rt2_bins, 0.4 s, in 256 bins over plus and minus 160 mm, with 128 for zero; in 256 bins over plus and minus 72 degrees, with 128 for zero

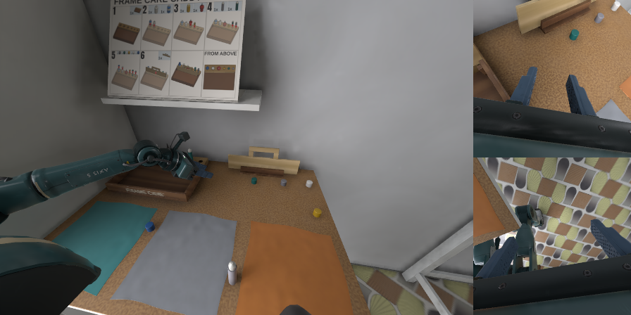R 255 -352 180, 0 1 -100, 0 -100 -1, 110. L 516 277 113, 61 -46 -64, -61 -79 -1, 45. Base. Head 18 33. Camera 114 27 472, 80 26 -55, 31 -95 0

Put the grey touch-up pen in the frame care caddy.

0 128 128 128 128 128 128 0 98 93 128 128 128 102 151 128 128 128 128 128
